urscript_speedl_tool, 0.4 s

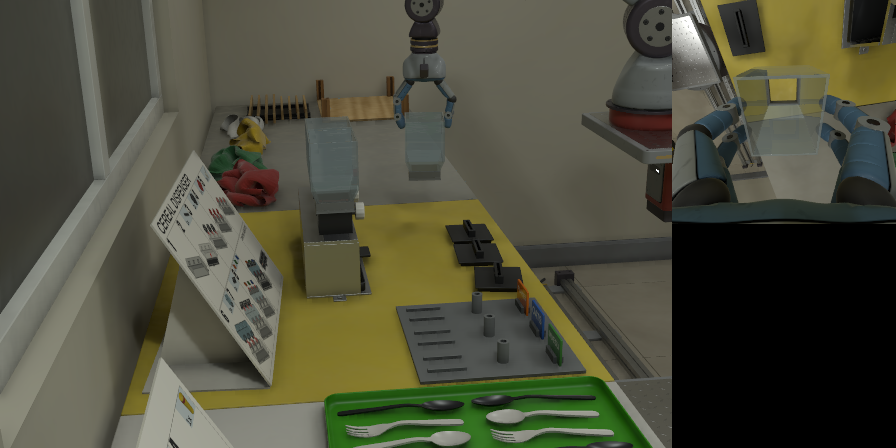R 178 416 1884, -1 100 1, -100 -1 7, 81, tips 18 -49 147, 18 47 147, -18 48 147, -18 -49 147. Base. Camera 649, -1 33 95, 100 4 0

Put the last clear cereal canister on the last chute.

speedl(in_tool([0.135, 0.199, -0.113, 0.00, 0.00, -0.13]), a=5)
rq_move(122)
set_thumb([0.000, 0.000, 0.000])
set_index([0.000, 0.000, 0.000])
set_middle([0.000, 0.000, 0.000])
set_ring([0.000, 0.000, 0.000])
set_base([0.000, 0.000, 0.000])
